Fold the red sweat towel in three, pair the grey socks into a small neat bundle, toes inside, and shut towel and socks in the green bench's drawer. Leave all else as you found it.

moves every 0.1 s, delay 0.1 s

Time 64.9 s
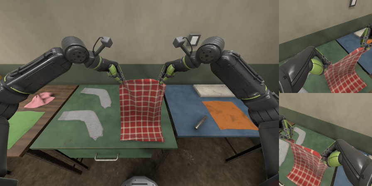C541 R523566351454588491487504599000t515538625i523549625m507548626r490543556l478541551e603562293 L474567351547588491490496401000t512459622i524454624m506444623r490457556l478458550e388551290 E500541

R500519516504502501500e499511499 L500520517503498500500
R500513496 L499514496502499500500
R500510477501501500500 L499510477
R500508465 L500507465
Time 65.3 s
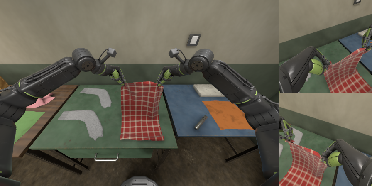C541 R523575355453588495489500599000t515538625i523549625m507548626r490543556l478541551e603566292 L474576355547588495492499400000t512459622i524454624m506444623r490457556l478458550e389556291 E500541

R500509460499500500500 L500510460499500500500e486503486
R500514461497500500500 L500515461497500500500e487501486
R500519462495500500500 L501520462495500500500
R500523463493500499500 L501523463494500500500
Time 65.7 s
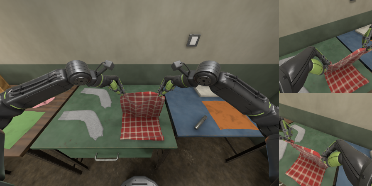C541 R523581340453588493490502599000t515538625i523549625m507548626r490543556l478541551e610569286 L474582339547588494492497400000t512459622i524454624m506444623r490457556l478458550e383558285 E500541

R500523465493500499500 L500523466493500501500
R500514477495500499500 L500514478495500501500
L500504491
hold
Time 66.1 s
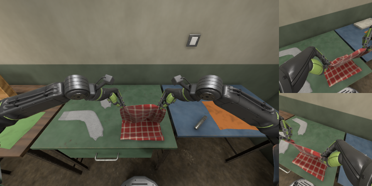C541 R523589328454588487490510599000t515538625i523549625m507548626r490543556l478541551e614572280 L475590328546588487493490401000t512459622i524454624m506444623r490457556l478458550e380561281 E500541

hold
hold
hold
hold
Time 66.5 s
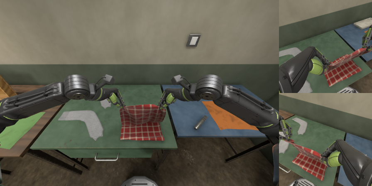C541 R523589328454588486490510599000t515538625i523549625m507548626r490543556l478541551e614572280 L475590328546588487493489401000t512459622i524454624m506444623r490457556l478458550e380561281 E500541

hold
hold
hold
R500511485494500498500 L501511485494500502500
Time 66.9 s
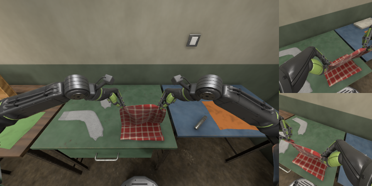C541 R523589328454588486490510599000t515538625i523549625m507548626r490543556l478541551e614572280 L475589328546588487492489401000t512459622i524454624m506444623r490457556l478458550e380561281 E500541

R500523471487500496500 L501523471487499504500
R500529465483501495500 L501529465484499506500
R499529466482501495500 L501530466483499507500
R499530466482500494500 L500530467482500507500
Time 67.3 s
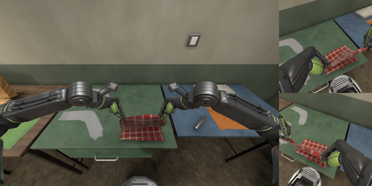C541 R523598317459586470492529595000t515538625i523549625m507548626r490543556l478541551e614573280 L475599316541587472495471404000t512459622i524454624m506444623r490457556l478458550e381562282 E500541

R499530467482500494500 L500530468481500506500
R499530467481500494500 L501530467482499506500e508509507
R500529469482501495500 L501530469483499506500e508509507
R500526477487502496500 L500526477488498505500
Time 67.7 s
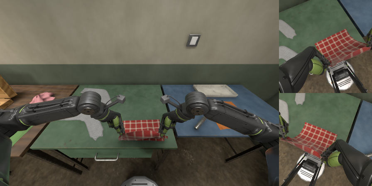C541 R523611302466578448496554584000t516538625i523549625m507548626r490543556l478541551e612577280 L475612301534579449499447415000t512459622i524454624m506444623r490457556l478458550e384566284 E500541

R500520488494502498500 L500521488494497502500
R500513504504503501500 L499514504503496499500
R501508518511505503500 L498508518510495496500
R501505526514507503500 L498505526514494495500
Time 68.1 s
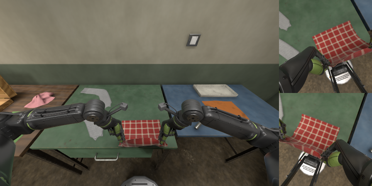C541 R523619300464577447500557582000t516538625i523549625m507548626r490543556l478541551e612581278 L475620299535578448504443418000t512459622i524454624m506444623r490457556l478458550e384570284 E500541

R501506528514508503500 L499505528514493496500
R500509528512509501500e500503498 L499509528511491498500
R500513527507510498500 L499513527507489501500
R500517526503512496500 L500517526503488503500
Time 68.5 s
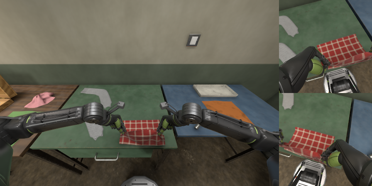C541 R523623313457584466509542590000t516538625i523549625m507548626r490543556l478541551e613583276 L475624312544583466512457410000t511459622i523454624m506444623r490457556l478458550e383572282 E500541

R500520525501513495500 L500519526501487505500
R500519524500513495500 L499519525500487506500
R499518523500513494500 L500518524500487506500
R499516522500512494500 L500516522500488505500e516505513
